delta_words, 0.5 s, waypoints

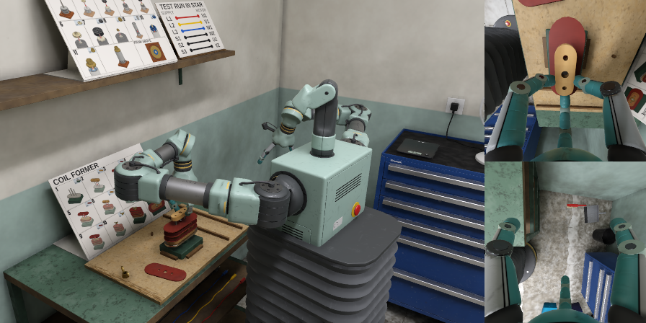R 151 672 1648, -21 91 36, 83 -2 55, 142, tips 0 -82 147, 71 41 147, -71 41 147. L -188 721 1284, 0 100 -2, -100 0 0, 30, tips 0 22 147, 21 -12 146, -19 -11 146. Camera 878, 1 39 92, 100 -1 0

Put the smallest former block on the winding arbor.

R right 0t500500500i500500500m500500500 L down 11 close 15t500494498i494506497m501501500
